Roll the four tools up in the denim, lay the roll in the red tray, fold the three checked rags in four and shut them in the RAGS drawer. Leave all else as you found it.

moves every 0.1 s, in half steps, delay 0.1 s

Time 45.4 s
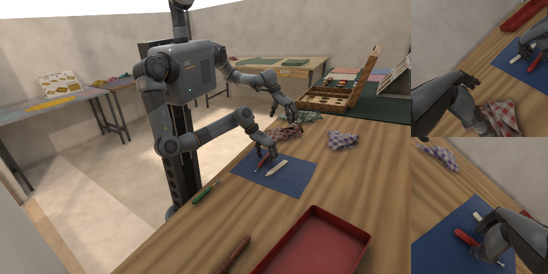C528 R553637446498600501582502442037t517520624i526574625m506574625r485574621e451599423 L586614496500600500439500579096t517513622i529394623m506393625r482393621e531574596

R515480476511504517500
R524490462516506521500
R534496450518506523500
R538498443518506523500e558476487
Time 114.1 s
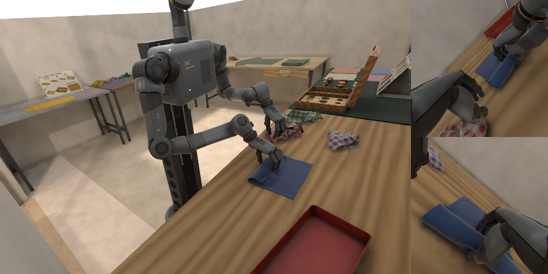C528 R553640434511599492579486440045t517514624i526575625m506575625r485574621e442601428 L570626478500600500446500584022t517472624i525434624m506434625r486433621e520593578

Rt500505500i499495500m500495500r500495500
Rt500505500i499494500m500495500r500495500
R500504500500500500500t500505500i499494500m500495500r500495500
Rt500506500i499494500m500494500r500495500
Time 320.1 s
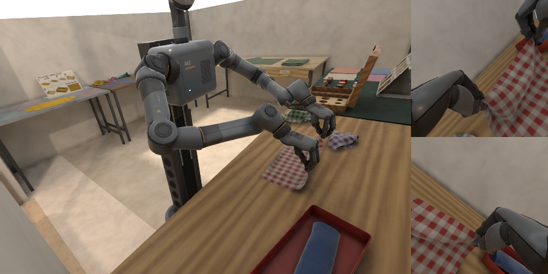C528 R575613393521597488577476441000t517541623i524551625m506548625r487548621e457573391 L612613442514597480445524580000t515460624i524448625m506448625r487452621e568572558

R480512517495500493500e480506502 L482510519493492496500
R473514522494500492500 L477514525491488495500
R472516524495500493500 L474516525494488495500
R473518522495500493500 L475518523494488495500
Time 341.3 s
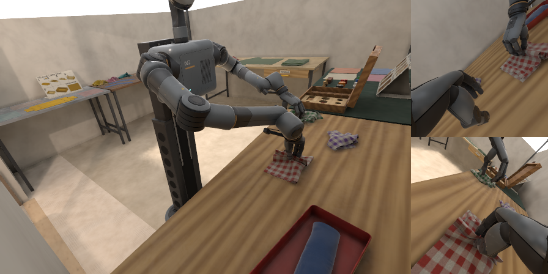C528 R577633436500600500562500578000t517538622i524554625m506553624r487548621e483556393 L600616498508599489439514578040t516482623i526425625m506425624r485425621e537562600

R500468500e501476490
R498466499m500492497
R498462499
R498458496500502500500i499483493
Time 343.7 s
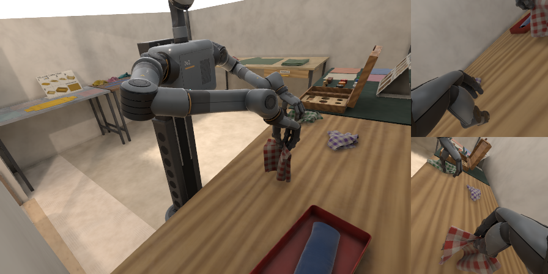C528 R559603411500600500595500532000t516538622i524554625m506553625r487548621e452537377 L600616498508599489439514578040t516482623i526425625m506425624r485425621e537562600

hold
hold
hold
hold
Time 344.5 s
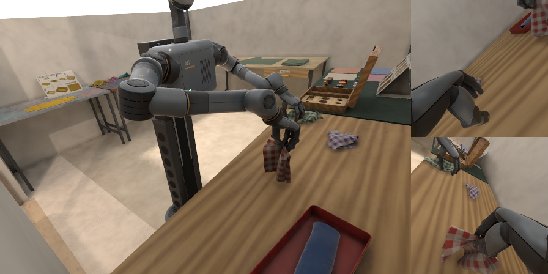C528 R558603410500600500595500530000t516538622i524554625m506553625r487548621e451537377 L600616498508599489439514578040t516482623i526425625m506425624r485425621e537562600

hold
hold
hold
hold
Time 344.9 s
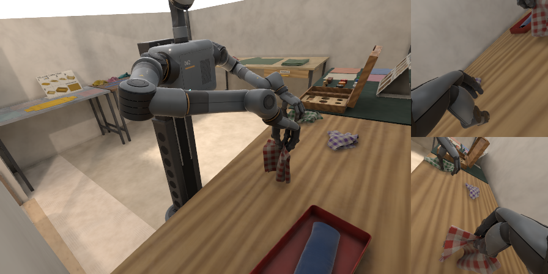C528 R558603410500600500595500530000t516538622i524554625m506553625r487548621e451537377 L600616498508599489439514578040t516482623i526425625m506425624r485425621e537562600

hold
hold
hold
R486500488500496500500e488488498
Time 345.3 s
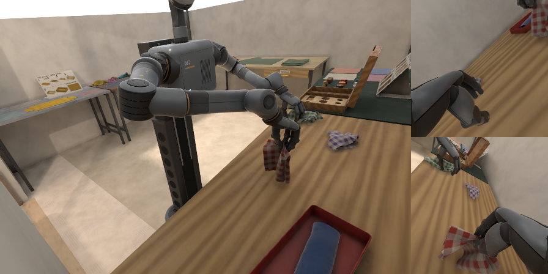C528 R558603410500600500595500530000t516538622i524554625m506553625r487548621e451537377 L600616498508599489439514578040t516482623i526425625m506425624r485425621e537562600

R472500477500494500500e474478497
R457500464499492502500
R445500456500488503500
R439500451500486503500
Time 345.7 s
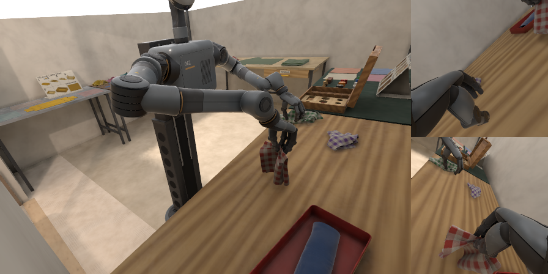C528 R554603407500600500594501533000t516538622i524554625m506553625r487548621e446533377 L600616498508599489439514578040t516482623i526425625m506425624r485425621e537562600

R440500450499486502500
R442500451499488502500
R441500453499488504500
R441502453499486504500
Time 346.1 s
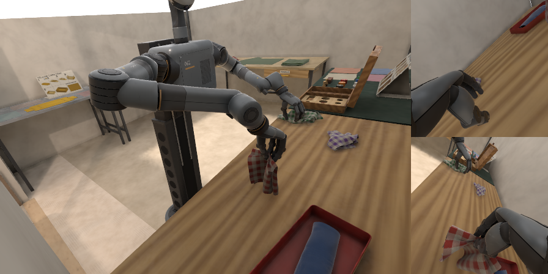C528 R540602395499600499590502543000t516538622i524554625m506553625r487548621e435528377 L600616498508599489439514578040t516482623i526425625m506425624r485425621e537562600

R441502453500486503500
R439504451500488503500
R441502453497488503500
R441502453497488503500e470478511
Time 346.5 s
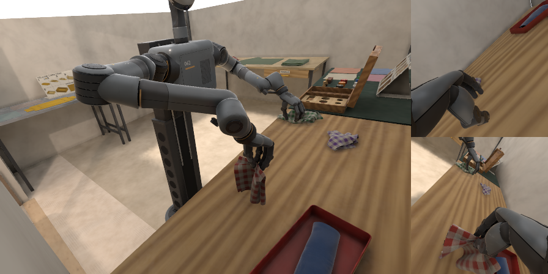C528 R527602385497600498585504552000t516538622i524554625m506553625r487548621e426524379 L600616498508599489439514578040t516482623i526425625m506425624r485425621e537562600

R441502453497488503500
R441502453499488502500
R439504454500488503500
R438504453499488504500
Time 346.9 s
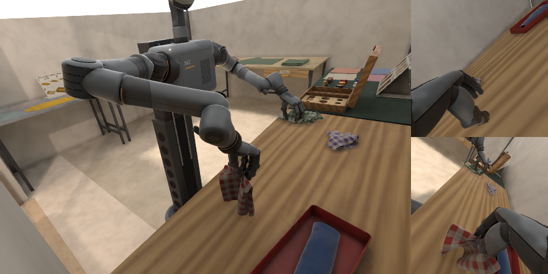C528 R514602374496600497580505559000t516538622i524554625m506553625r487548621e419520382 L600616498508599489439514578040t516482623i526425625m506425624r485425621e537562600

R438504453497488503500
R439506454499490502500
R439506454499490502500
R438506456497488503500
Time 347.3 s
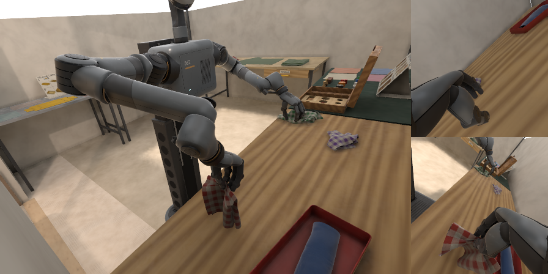C528 R500602364495600495575507566000t516538622i524554625m506553625r487548621e414518384 L600616498508599489439514578040t516482623i526425625m506425624r485425621e537562600

R438508456497488503500
R438508456500490503500
R438508453500490503500
R439508454497490503500
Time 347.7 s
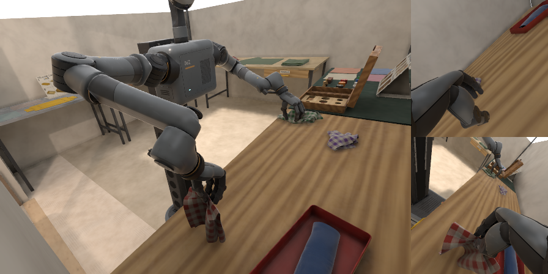C528 R488603356494600494570508571000t517538622i524554625m506553625r487548621e412517386 L600616498508599489439514578040t516482623i526425625m506425624r485425621e537562600

R440510457497490503500
R450508466499492502500
R465506476
R482504487499498502500
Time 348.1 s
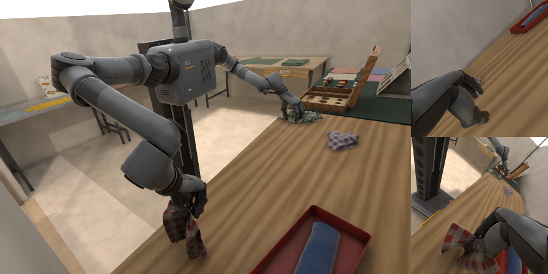C528 R474605345494600493564510576000t517538622i524554625m506553625r487548621e411518386 L600616498508599489439514578040t516482623i526425625m506425624r485425621e537562600

hold
hold
hold
hold
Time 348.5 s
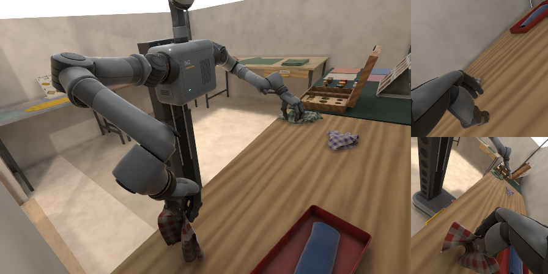C528 R472605344493599492563510577000t517538622i524554625m506552625r487548621e411518386 L600616498508599489439514578040t516482623i526425625m506425624r485425621e537562600

hold
hold
hold
hold
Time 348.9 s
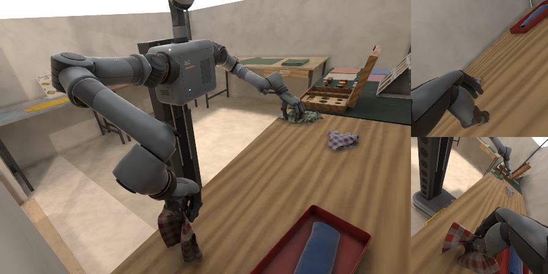C528 R472605344493599492563511577000t517538622i524554625m506552625r487548621e411518386 L600616498508599489439514578040t516482623i526425625m506425624r485425621e537562600

hold
hold
hold
hold
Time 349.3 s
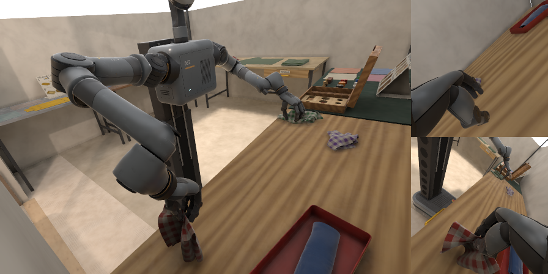C528 R472605344493599492563511577000t517538622i524554625m506552625r487548621e411518386 L600616498508599489439514578040t516482623i526425625m506425624r485425621e537562600

hold
hold
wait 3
R502510501
R503520505
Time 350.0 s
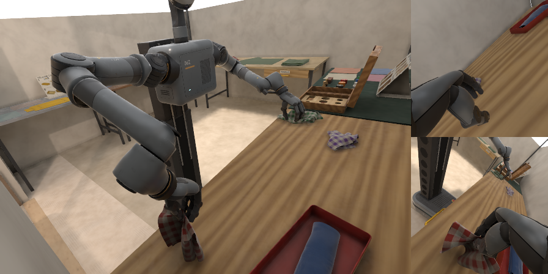C528 R472605344493599492563511577000t517538622i524554625m506552625r487548621e411518386 L600616498508599489439514578040t516482623i526425625m506425624r485425621e537562600

R507528511499500502500
R510530513
R514526517496500502500
R518520523495500503500
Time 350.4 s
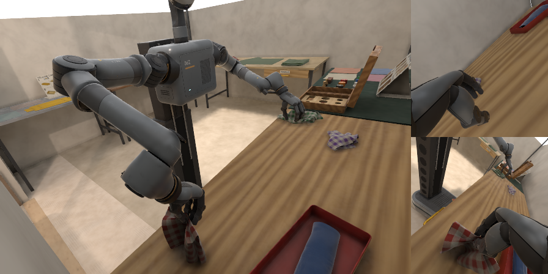C528 R473611346492599491563512577000t517538622i524554625m506552625r487548621e412519385 L600616498508599489439514578040t516482623i526425625m506425624r485425621e537562600

R521516528492500506500
R523514532492500506500e503492500
R525514532490500505500
R524516531490500505500
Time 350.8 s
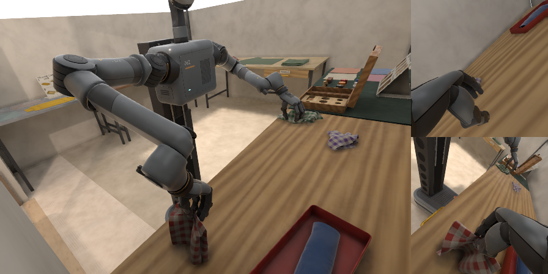C528 R478614352488598486562519576000t517538622i524553625m506552625r487548621e412519385 L600616498508599489439514578040t516482623i526425625m506425624r485425621e537562600

R521518531492500506500
R521518528491500508500
R521518528491500508500
R524520528492500506500
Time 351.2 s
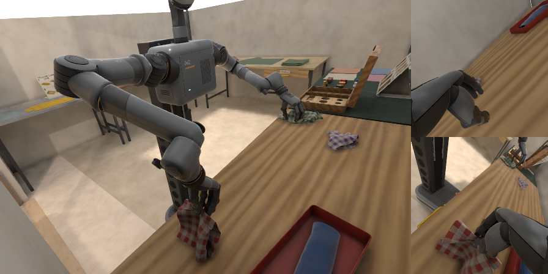C528 R483617358482596479561528574000t517538622i524553625m506552625r487548621e413520385 L600616498508599489439514578040t516482623i526425625m506425624r485425621e537562600

R521522528492500506500
R521522528491500508500
R519522527489498507500
R519522527489498507500
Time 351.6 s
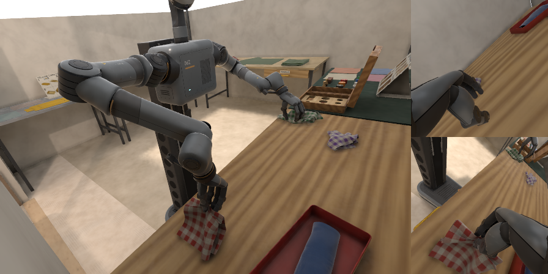C528 R487622364477593472559536572000t517538622i524553625m506552625r487548621e415522383 L600616498508599489439514578040t516482623i526425625m506425624r485425621e537562600

R519524527489500509500
R519526527489500509500
R519526524488500508500
R518526525489500507500
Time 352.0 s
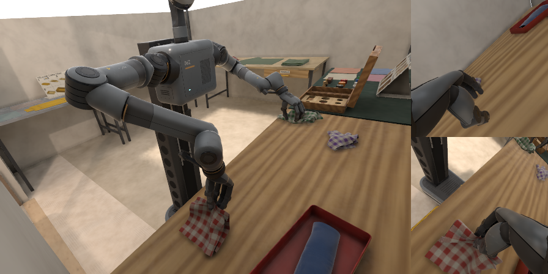C528 R491626369471589465556545569000t517538622i524553625m506552624r487548621e419527382 L600616498508599489439514578040t516482623i526425625m506425624r485425621e537562600

R518526525491500508500e523520491
R518526525491500508500e532520490
R521524525492500506500e531522492
R521524525493500505500
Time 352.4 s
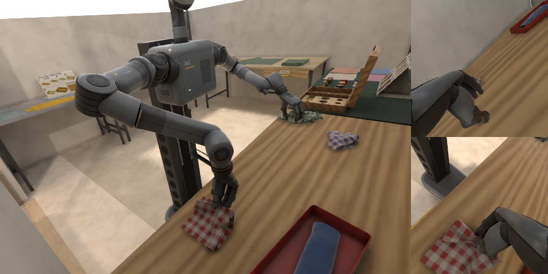C528 R495631374466585459553553566000t517538622i524553625m506552624r487548621e424532380 L600616498508599489439514578040t516482623i526425625m506425624r485425621e537562600

R518524525493500505500
R518522525495500503500
R516518521496500502500
R511514515
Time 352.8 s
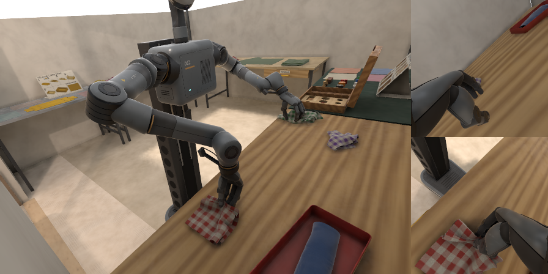C528 R499636379464582455552558563000t517538622i524553625m506552624r487548621e430537379 L600616498508599489439514578040t516482623i526425625m506425624r485425621e537562600

R505508507499500502500
R500504503
hold
hold
hold
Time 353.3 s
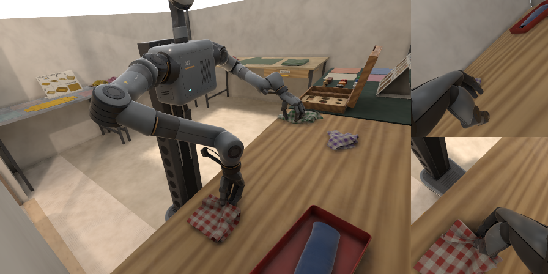C528 R500637381463581454551559563000t517538622i524553625m506552624r487548621e432539378 L600616498508599489439514578040t516482623i526425625m506425624r485425621e537562600

R503506505501500498500
R506510508504500498500
R506512508504500498500
R506512508503500497500
hold
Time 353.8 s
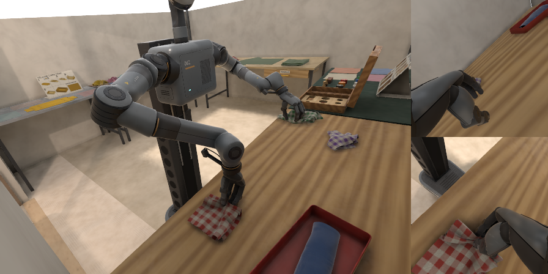C528 R501638382464582456552557564000t517538622i524553625m506552624r487548621e432540378 L600616498508599489439514578040t516482623i526425625m506425624r485425621e537562600

R500504503501500498500
hold
R500502500
hold
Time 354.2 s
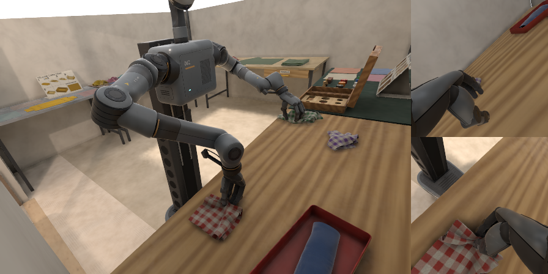C528 R501639383465583457553556564000t517538622i524553625m506552624r487548621e432541378 L600616498508599489439514578040t516482623i526425625m506425624r485425621e537562600

R502500501t502517494i499490496m500498498r500504500
Rt501499499i501506500m500510500r499515501
R503500503503500500500t500484501i502518500m500519500r498524501
R503498505504500498500t500480501i502519500r498518500
R505498504504500495500t500482501i502516499m500514500r499509499
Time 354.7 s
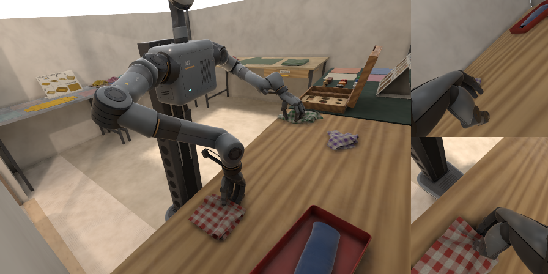C528 R502639383465584458553555565018t517530623i525564625m506565624r486566622e432540378 L600616498508599489439514578040t516482623i526425625m506425624r485425621e537562600

R502498504504500495500t500492500i501508499m500509500r499506499
R502500504t500498500i501506500m500505500
R502500504504500498500
R503498505505500497500i500503501
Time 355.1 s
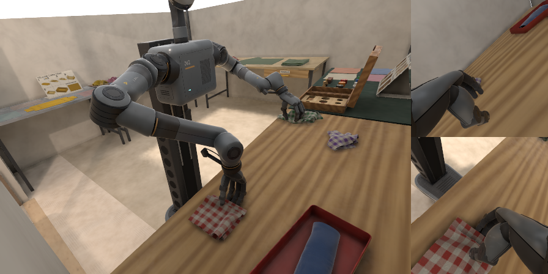C528 R503638384467585460554552566041t517518623i526575624m506575624r485574621e431540378 L600616498508599489439514578040t516482623i526425625m506425624r485425621e537562600

R503498505
R503498505503500497500i500499500m500499500
R503498503503500497500
R502500501503500497500i500498500
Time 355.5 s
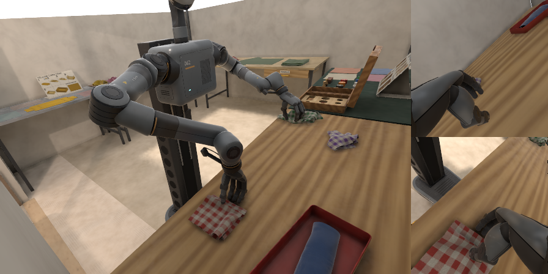C528 R503637386469587462555549568041t517518623i526576625m506576624r485575621e431539379 L600616498508599489439514578040t516482623i526425625m506425624r485425621e537562600

R500500503
R500500503503500500500
R502502501
hold
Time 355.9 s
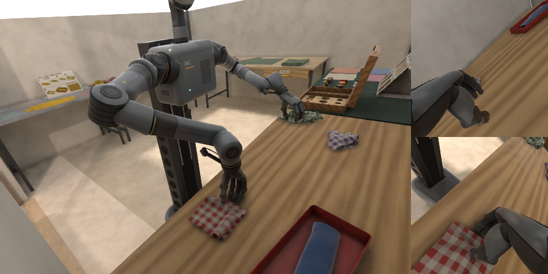C528 R504637386470588464556547569040t517518623i526575625m506575624r485575621e430539379 L600616498508599489439514578040t516482623i526425625m506425624r485425621e537562600

hold
R503492503501502498500t500501500i500498500m500499500r500498500 L513504500498500499500t500498500i500502500m500501500r500502500
R506480505505504497500t500503500 L528506500497500497500t501496500
R511466509510508495500t501511499i500494499m500497500 L545506499494500495500t501488498i500506499m500503499
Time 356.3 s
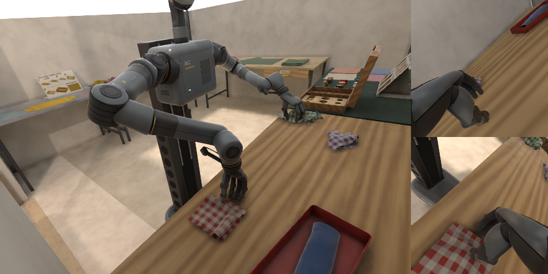C528 R504636387470589465557546568039t517519623i526574625m506575624r485574621e430539379 L602617498509599488439515578038t517481623i526426625m506425624r485426621e538562600

R514460512512510495500t500503500i500498500m500499500 L554508501492500494500t500498500i500501500m500501500r500501500
R518462513514512496500t500498500i500501500 L551508501493500496500t500492499i500506499m500503500
R521466512514516496500 L543508502494500495500t500505501i500498500m500501500
R524470512515518497500 L536506504495500496500t500505501
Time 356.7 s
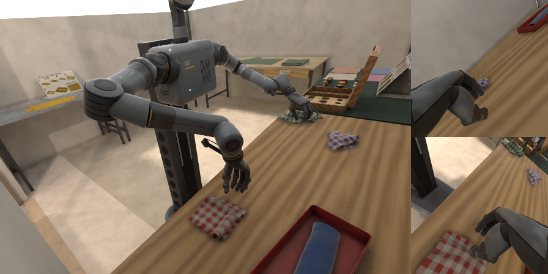C528 R507628389471592474563539568033t517523623i526572624m506573624r485573621e429535379 L611618498512598484440520577029t517474623i526430624m506427624r485427621e541562598

R525472513518520500500 L530506505495500496500
R528474513520524501500 L527506505495500496500m500499501
R529476512520526504500 L527506505
R532478511522526505500 L526506503497500497500
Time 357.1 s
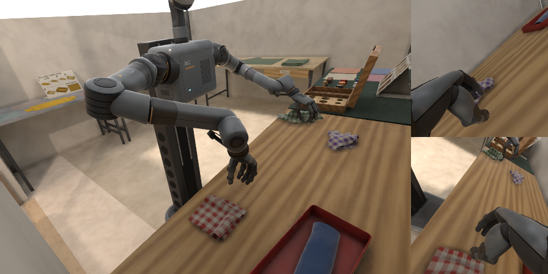C528 R513621393469595493574529560037t517520623i526573624m506573624r485573621e430534378 L619619499515597480440525576035t517479624i526428624m506427625r485427621e543562596

R533478510523528504500 L523506504497498497500
R533480510524528502500 L520506504497498497500
R533480510524528502500 L520504504497500497500
R534484513526528503500 L520506504497500497500
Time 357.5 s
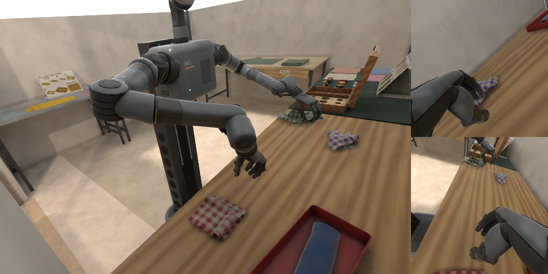C528 R521616396467593516585521548037t517520623i526573624m506573624r485573621e433535378 L624619499517596478440527575035t517479624i526428624m506427625r485427621e545563595

R534486513527528502500e514506499 L520506504497498497500
R534488513526526501500e511504499 L520506504497498497500
R532486511523526501500 L519504503497500497500
R529488512524526499500 L519506503497500497500
